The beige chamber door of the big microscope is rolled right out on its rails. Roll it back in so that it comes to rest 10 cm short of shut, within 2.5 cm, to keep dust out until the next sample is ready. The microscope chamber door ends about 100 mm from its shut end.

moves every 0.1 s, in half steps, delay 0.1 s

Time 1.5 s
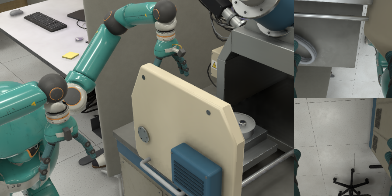C531 R436685480500600500579500561126t500425646i512574647m488574647e368640452 L508671571500600499421500439126t500575645i512426647m488426647e464641625

hold
L502490501497500496500
L505476503496502489500
L506458505495504482500
L507440508492504476500
L504430506489504472500
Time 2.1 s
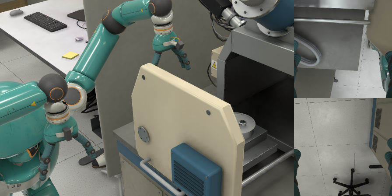C531 R436685480500600500579500561126t500425646i512574647m488574647e368640452 L509665572510599496420505441126t500575645i512426647m488426647e463640626

L500428504490506471500e488502512
L493428501492506470500e493504510
L487430498494504471500
L478432491494506471500e486492502
L471436482496506471500e494494499
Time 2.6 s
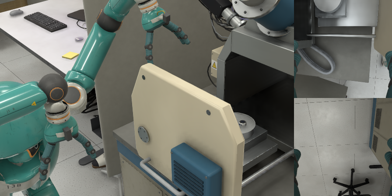C531 R436685480500600500579501561126t500425646i512574647m488574647e368640452 L508645572536592487421523443126t500575645i512426647m488426647e458639629

L467442473499506470500e496492494
L462448464501506471500e494488488
L456458454501508471500e494484486
L453468446502508472500e491480482
L452480439504506473500e493478479
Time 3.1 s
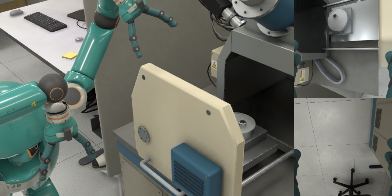C531 R436685480500600500579501561126t500425646i512574647m488574647e368640452 L498630562559579483427544448126t500575645i512426647m488426647e456636627

L452490434504506473500e497478474
L454502431505508476500e501480470
L455512427504508478500e504480464
L458526426504508478500e504480464
L461538425504508478500e508480460
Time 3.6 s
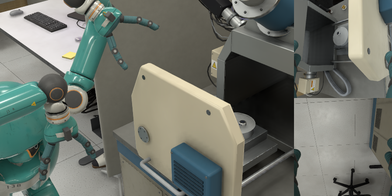C531 R436685480500600500579501561126t500425646i512574647m488574647e368640452 L486629546574565483436561454126t500575645i512426647m488426647e455630619

L467552426502506481500e514484453
L474566430503506484500e518486449
L482578436504506487500e516488448
L490588442503504490500e520490445
L499598453503502495500e529498441
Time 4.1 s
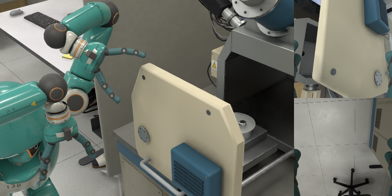C531 R436685480500600500579501561126t500425646i512574647m488574647e368640452 L478647525584551482447575461126t500575645i512426647m488426647e458625606

L508604464505500498500e534506439
L514598476507498499500e534512443
L515582487506496501500e530514452
L513562495504494502500e526512466
L511546501504496502500e518510477
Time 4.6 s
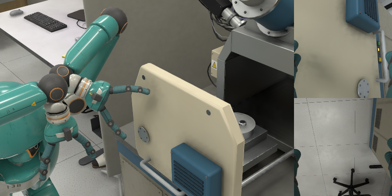C531 R436685480500600500579501561126t500425646i512574647m488574647e368640452 L481672517586549487449578463126t500575645i512426647m488426647e465626590

L506528501e510508489
Le504504495
hold
hold
L502500501
L508500506
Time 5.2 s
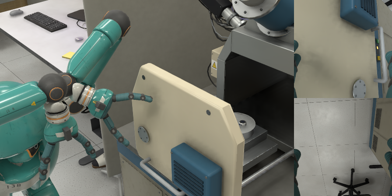C531 R436685480500600500579500561126t500425646i512574647m488574647e368640452 L482677517586550488450578464126t500575645i512426647m488426647e468628587

L514500511
L524500520
L533500527
L547502536
L567508550m500494498
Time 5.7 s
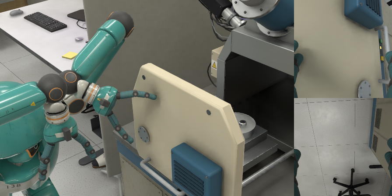C531 R436685479500600500579500561126t500425646i512574647m488574647e368640452 L486676520586549487450579464126t500575645i512426647m488431648e471631592

L588512562m500490497
L597514569m500487496
L601514571496496509500m500484495
L599512570m500483494
L594508568m500483494
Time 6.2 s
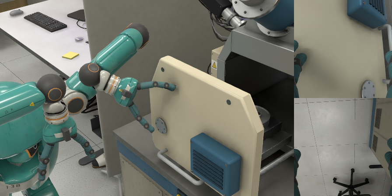C531 R436685479500600500579500561126t500425646i512574647m488574647e368640452 L503676534587547488452581465126t500575646i512426647m488434649e485651608

L588506562m500483493e535648537
L580504559m500484493e512614530
L575502556m500485493e495582538
L566502552m500485493e488558534
L560500547m500485493e483538534
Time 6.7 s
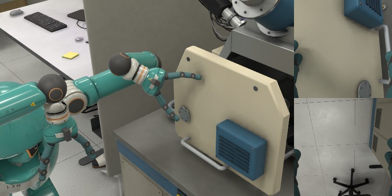C531 R436685479500600500579500561126t500425646i512574647m488574647e368640452 L523677549586549488450579465126t500575645i512426647m488428648e492684619

L550500540e483522532
L542500533m500485492
L533498525
L523500518
L515498514m500490495
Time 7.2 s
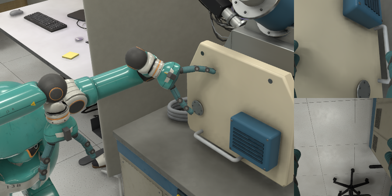C531 R436685480500600500579500561126t500425646i512574647m488574647e368640452 L534677557586550488449579465126t500575645i512426647m488423645e489691626

L511498510m500493496
Lm500494497
Lm500495498
Lm500496498
Lm500496499
L501500503499498502500m500497499
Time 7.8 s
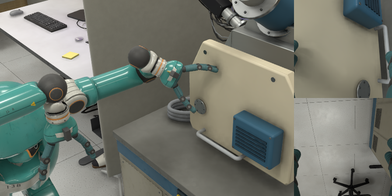C531 R436685479500600500579500561126t500425646i512574647m488574647e368640452 L536677558586550488450579464126t500575645i512426647m488422644e489692626

L488500492m500498499
L473500478m500499499
L450498460m500504501
L434498448m500505502
L428500443m500504502
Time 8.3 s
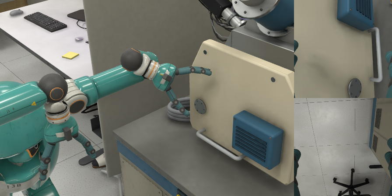C531 R436685480500600500579501561126t500425646i512574647m488574647e368640452 L528677552586550489450578464126t500575645i512426647m488422645e490687624

L430502446m500503502
L443500457
L459500469
L479500483
L494500495
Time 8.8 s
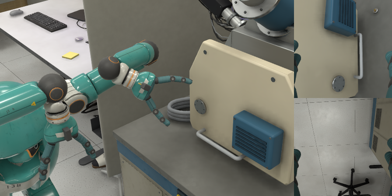C531 R436685480500600500579500561126t500425646i512574647m488574647e368640452 L513677541586550489450579464126t500575645i512426647m488426647e490668615

hold
hold
hold
hold
hold
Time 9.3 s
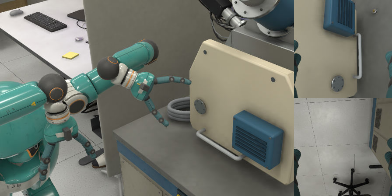C531 R436685480500600500579500561126t500425646i512574647m488574647e368640452 L513677541586550489450578464126t500575645i512426647m488426647e490667614

hold
hold
hold
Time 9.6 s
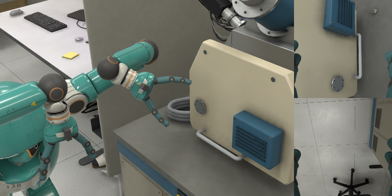C531 R436685480500600500579500561126t500425646i512574647m488574647e368640452 L513677541586550489450578464126t500575645i512426647m488426647e490667614

hold
hold
hold
hold
hold
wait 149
done
